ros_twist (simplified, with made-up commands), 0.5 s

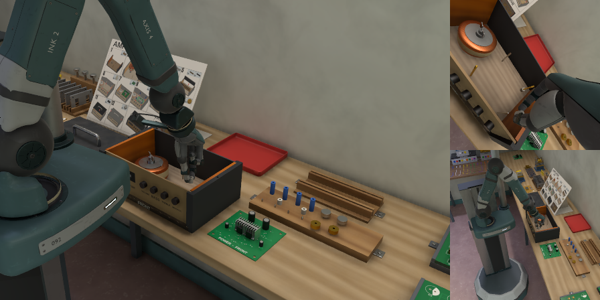R 162 375 130, 16 -20 -97, -1 98 -21, 1, tips 16 35 124, 16 58 126, 7 44 67. Base. Camera 669 -433 722, -40 78 -48, 88 48 5

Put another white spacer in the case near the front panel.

twist: {linear: {x: -0.002, y: 0.004, z: -0.087}, angular: {x: 0.00, y: 0.00, z: 0.03}}
gripper: {position: 0.000}
thumb: {thumb_x: 0.000, thumb_y: 0.000, thumb_z: 0.000}
index: {index_x: 0.000, index_y: 0.000, index_z: 0.000}
middle: {middle_x: 0.000, middle_y: 0.000, middle_z: 0.000}
cmd_vel: {linear: {x: 0.000, y: 0.000}, angular: {z: 0.000}}
